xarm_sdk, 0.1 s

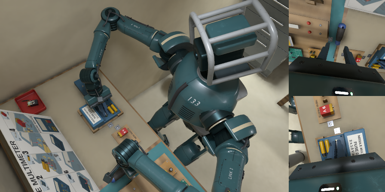R 396 -150 50, -13 43 -89, 96 27 -1, 5. L 408 136 116, 0 0 -100, 22 -98 0, 45. Base. Camera 496 311 970, -29 -44 -85, -91 41 10
right.set_servo_cartesian([396.4, -150.3, 50.4, -179.5, -26.8, 105.3])
right.set_gripper_position(36)
left.set_servo_cartesian([408.1, 136.4, 115.6, 179.8, -0.1, 12.6])
left.set_gripper_position(348)
base.move(0.0, 0.0, 0.0)

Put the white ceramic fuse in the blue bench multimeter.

right.set_servo_cartesian([396.5, -150.9, 46.2, -179.8, -33.1, 105.4])
right.set_gripper_position(1)
left.set_servo_cartesian([408.1, 136.7, 115.7, 179.8, -0.1, 12.6])
base.move(-0.2, 0.1, 0.0)
